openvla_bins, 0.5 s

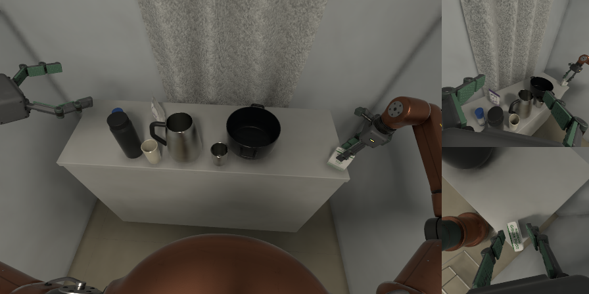R 484 16 898, -20 46 87, 56 -67 48, 57. L -372 -163 591, 63 -40 67, 70 66 -27, 138. Camera 846, 0 -58 -81

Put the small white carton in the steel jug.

127 131 132 129 128 128 35 128 128 128 128 128 128 255
